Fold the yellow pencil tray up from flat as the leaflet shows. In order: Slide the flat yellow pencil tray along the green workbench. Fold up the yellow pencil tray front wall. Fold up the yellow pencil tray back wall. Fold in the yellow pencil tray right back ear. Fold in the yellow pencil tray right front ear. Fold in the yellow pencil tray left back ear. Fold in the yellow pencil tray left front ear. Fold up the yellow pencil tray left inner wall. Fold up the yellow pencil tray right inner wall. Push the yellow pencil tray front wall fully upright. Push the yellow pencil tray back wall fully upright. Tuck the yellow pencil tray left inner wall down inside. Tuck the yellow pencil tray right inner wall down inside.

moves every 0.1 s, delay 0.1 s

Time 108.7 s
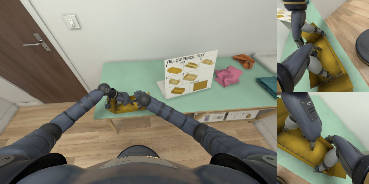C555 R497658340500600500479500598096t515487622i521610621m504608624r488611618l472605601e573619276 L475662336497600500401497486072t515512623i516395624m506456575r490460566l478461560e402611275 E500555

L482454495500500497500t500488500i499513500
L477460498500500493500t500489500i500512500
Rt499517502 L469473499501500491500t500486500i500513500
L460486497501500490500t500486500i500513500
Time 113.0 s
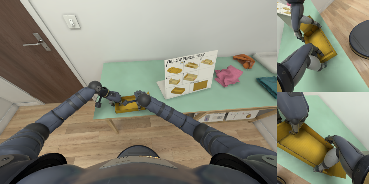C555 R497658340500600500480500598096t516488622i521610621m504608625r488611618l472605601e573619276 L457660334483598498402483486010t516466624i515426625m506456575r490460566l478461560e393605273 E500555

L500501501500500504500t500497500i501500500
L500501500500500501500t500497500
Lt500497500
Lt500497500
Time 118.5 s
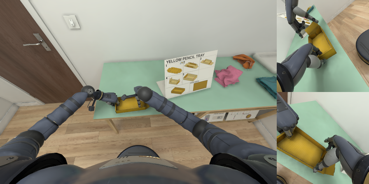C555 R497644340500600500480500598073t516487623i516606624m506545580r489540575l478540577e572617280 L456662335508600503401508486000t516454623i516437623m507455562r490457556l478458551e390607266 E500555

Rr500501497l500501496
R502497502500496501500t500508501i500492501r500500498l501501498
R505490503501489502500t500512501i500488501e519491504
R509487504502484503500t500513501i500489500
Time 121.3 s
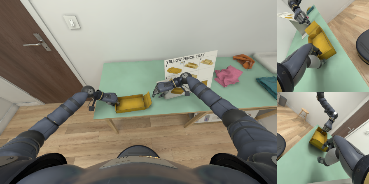C555 R532648346466594495407465486021t515522624i515572625m506544575r490540566l478539560e600599284 L456663335508600503401508486000t516453623i516437624m507455562r490457556l478458551e390607266 E500555

R479508500501500494500
R470503498
R466497497500500499500
R467499496499500502500e488504506
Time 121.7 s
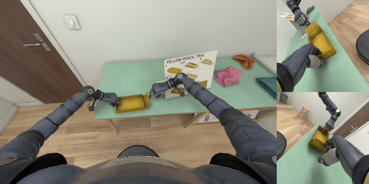C555 R524649345471596496405470486021t515522624i515572625m506544575r490540566l478539560e597600286 L456663335508600503401508486000t516453623i516437624m507455562r490457556l478458551e390607266 E500555

R471503497499500506500e488507503
R478510498499500509500
R484514499498500510500
R490514500499500504500
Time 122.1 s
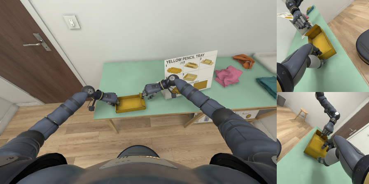C555 R511650343463593495408463486020t515522624i516570625m506544575r490540566l478539560e591603287 L456663335508600503401508486000t516453623i516437624m507455562r490457556l478458551e390607266 E500555

R493513501500500498500i499503500
R496513501501500494500
R497513502501500492500t500504500i500497500
R499511502501500492500t500505500
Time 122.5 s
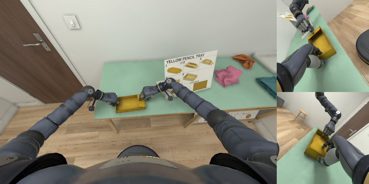C555 R508656342463593495408463486021t515522624i515572625m506544575r490540566l478539560e588606287 L456663335508600503401508486000t516453623i516437624m507455562r490457556l478458551e390607266 E500555

R501509502501500492500i500501500
R500507501502500488500t500504500
R498505501502500484500t500503500
R498503502502500482500t500504500
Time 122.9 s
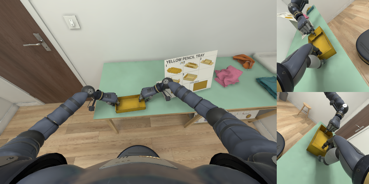C555 R508659342477597497404477485016t515527624i515572625m506544575r490540566l478539560e587604289 L456663335508600503401508486000t516453623i516437624m507455562r490457556l478458551e390607266 E500555

R498503502503500482500t500504500i500501500
R498503501503500482500
R498503501502500482500t500503500e491487516
R498502502502500484500t500503500i500501500
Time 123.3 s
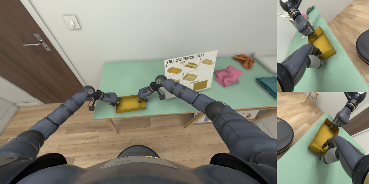C555 R508660342504600501401504485012t516531624i515574625m506544575r490540566l478539560e585599295 L456663335508600503401508486000t516453623i516437624m507455562r490457556l478458551e390607266 E500555

R499502502502500486500
R499502502501500491500t500503500
R500501502501500496500t499503500i500501500
Rt499503500
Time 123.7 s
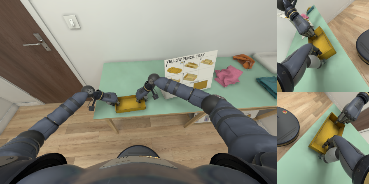C555 R508660343524597504404525486010t516535624i515575625m506544575r490540566l478539560e581595301 L456662335508600503401508486000t516453623i516437624m507455562r490457556l478458551e390607266 E500555

R501502502t500503500
Rt500504500
Rt500500499i500499500
Rt501506497i501492499m500500498r500500499l501501499
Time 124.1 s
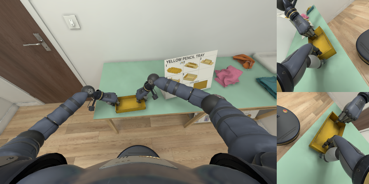C555 R509660343525597504404526486008t515538625i515576625m506544575r490540566l478539560e581595301 L456662335508600503401508486000t516453623i516437624m507455562r490457556l478458551e390607266 E500555

R501501501t501507497i501491499m500500497r500501498l501501498
R501501502499500501500t501508498i501491499m500500497l500500498
R501501502t500508498m500500498r500501498l500500498
R500501501499500502500t500509497i500493499m500500498r500500498l500500498
